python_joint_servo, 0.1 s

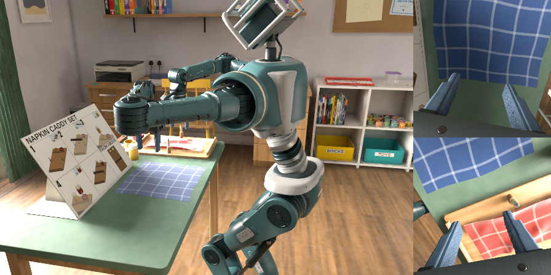R joints 95 17 -94 98 -86 87 -19, 422 -7 162, 1 0 -100, 99 16 1, 58. L joints 93 63 -91 123 92 -90 -21, 377 249 161, 0 0 -100, -99 -17 0, 61. Torso joints 343. Base. Camera -372 1103 611, 48 -81 -35, -86 -51 -1
right.servo_j([1.661, 0.294, -1.636, 1.705, -1.496, 1.519, -0.323])
right.gripper.move(0.058)
left.servo_j([1.623, 1.104, -1.592, 2.140, 1.605, -1.577, -0.366])
left.gripper.move(0.061)
torso.move(0.343)
base.move(0.000, 0.000, 0.000)

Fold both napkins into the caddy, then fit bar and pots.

right.servo_j([1.660, 0.299, -1.636, 1.708, -1.497, 1.517, -0.325])
left.servo_j([1.623, 1.099, -1.592, 2.139, 1.605, -1.580, -0.362])
base.move(-0.008, 0.014, 0.086)
